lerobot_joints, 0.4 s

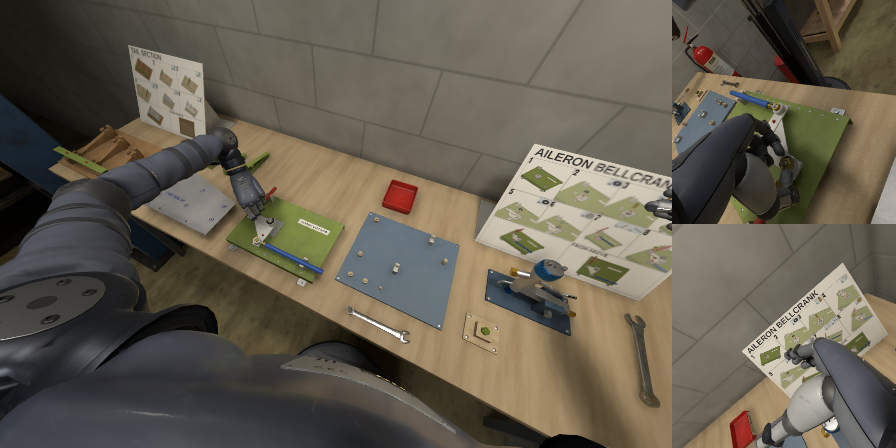R joints -10 58 44 131 -110 76 -81, 462 -384 358, 58 69 -43, 63 -72 -29, 96, tips 15 -12 123, 21 106 124, 4 106 125, -13 107 122, -28 104 102. L joints 55 57 -65 69 105 -99 -124, 452 397 42, 0 1 -100, 67 74 0, 9, tips 18 -30 106, 18 -64 108, 7 -44 73, -10 -40 65, -21 -38 57. Torso joints 761. Base. Head 17 56. Camera 119 20 612, 54 16 -83, 29 -96 0
{"right_j1.pos": -10.1, "right_j2.pos": 58.3, "right_j3.pos": 44.0, "right_j4.pos": 130.7, "right_j5.pos": -110.1, "right_j6.pos": 75.5, "right_j7.pos": -81.0, "right_grip.pos": 100, "right_thumb_x.pos": 14.9, "right_thumb_y.pos": -12.0, "right_thumb_z.pos": 123.1, "right_index_x.pos": 21.1, "right_index_y.pos": 105.6, "right_index_z.pos": 124.2, "right_middle_x.pos": 3.9, "right_middle_y.pos": 106.3, "right_middle_z.pos": 125.3, "right_ring_x.pos": -12.5, "right_ring_y.pos": 106.7, "right_ring_z.pos": 121.6, "right_little_x.pos": -28.2, "right_little_y.pos": 104.4, "right_little_z.pos": 102.2, "left_j1.pos": 54.5, "left_j2.pos": 57.4, "left_j3.pos": -65.3, "left_j4.pos": 69.1, "left_j5.pos": 105.3, "left_j6.pos": -99.1, "left_j7.pos": -123.8, "left_grip.pos": 10, "left_thumb_x.pos": 17.9, "left_thumb_y.pos": -29.7, "left_thumb_z.pos": 106.0, "left_index_x.pos": 17.9, "left_index_y.pos": -64.1, "left_index_z.pos": 108.0, "left_middle_x.pos": 6.6, "left_middle_y.pos": -43.8, "left_middle_z.pos": 72.8, "left_ring_x.pos": -9.9, "left_ring_y.pos": -40.0, "left_ring_z.pos": 64.7, "left_little_x.pos": -21.2, "left_little_y.pos": -38.0, "left_little_z.pos": 57.1, "t1.pos": 760.7, "forward.pos": 0.0, "left.pos": 0.0, "turn_left.pos": 0.0, "pan.pos": 16.8, "tilt.pos": 55.7}

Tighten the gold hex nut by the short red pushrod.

{"right_j1.pos": -10.2, "right_j2.pos": 58.1, "right_j3.pos": 44.0, "right_j4.pos": 130.6, "right_j5.pos": -110.2, "right_j6.pos": 75.5, "right_j7.pos": -81.2, "right_grip.pos": 100, "right_thumb_x.pos": 14.9, "right_thumb_y.pos": -12.0, "right_thumb_z.pos": 123.1, "right_index_x.pos": 21.1, "right_index_y.pos": 105.6, "right_index_z.pos": 124.3, "right_middle_x.pos": 3.9, "right_middle_y.pos": 106.3, "right_middle_z.pos": 125.3, "right_ring_x.pos": -12.6, "right_ring_y.pos": 106.7, "right_ring_z.pos": 121.6, "right_little_x.pos": -28.2, "right_little_y.pos": 104.3, "right_little_z.pos": 102.2, "left_j1.pos": 42.8, "left_j2.pos": 71.8, "left_j3.pos": -60.1, "left_j4.pos": 83.2, "left_j5.pos": 116.8, "left_j6.pos": -65.9, "left_j7.pos": -86.2, "left_grip.pos": 10, "left_thumb_x.pos": 17.9, "left_thumb_y.pos": -29.8, "left_thumb_z.pos": 106.0, "left_index_x.pos": 17.9, "left_index_y.pos": -64.2, "left_index_z.pos": 108.0, "left_middle_x.pos": 6.6, "left_middle_y.pos": -43.2, "left_middle_z.pos": 73.7, "left_ring_x.pos": -10.0, "left_ring_y.pos": -39.9, "left_ring_z.pos": 66.1, "left_little_x.pos": -20.8, "left_little_y.pos": -38.1, "left_little_z.pos": 58.7, "t1.pos": 761.4, "forward.pos": 0.2, "left.pos": 0.0, "turn_left.pos": 0.0, "pan.pos": 16.8, "tilt.pos": 55.7}
